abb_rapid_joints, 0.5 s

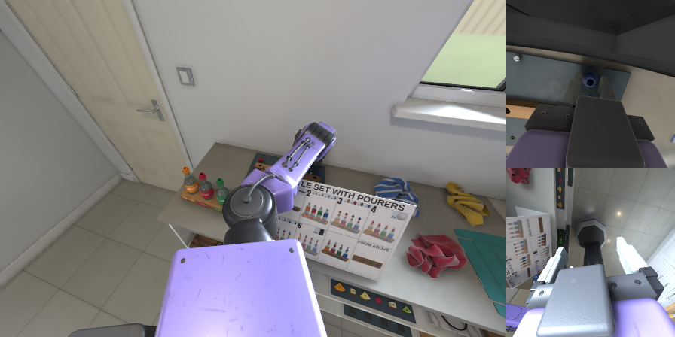R joints 143 19 59 83 103 110 -166, 483 -73 433, 0 0 -100, 0 -100 0, 94. L joints 100 45 -23 41 30 -53 25, 449 745 44, 8 19 -98, 92 -39 0, 35. Torso joints 825. Base. Head 85 46. Camera 57 80 702, 6 70 -72, 100 -9 0
T_ROB_R: MoveAbsJ [142.6,19.1,59.5,82.7,103.3,110.4,-165.7], vmax, fine, tool0;
T_ROB_R: g_MoveTo 94.0;
T_ROB_L: MoveAbsJ [99.6,45.0,-22.9,41.4,30.3,-53.0,25.1], vmax, fine, tool0;
T_ROB_L: g_MoveTo 34.7;
Set_torso [824.9];
Set_base [0.0,0.0,0.0];
Set_head [84.9,45.8];

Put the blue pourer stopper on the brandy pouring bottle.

T_ROB_L: MoveAbsJ [99.5,45.0,-22.9,41.3,30.3,-53.1,25.1], vmax, fine, tool0;
T_ROB_L: g_MoveTo 0.0;
Set_base [0.1,0.0,0.0];
Set_head [84.8,45.7];
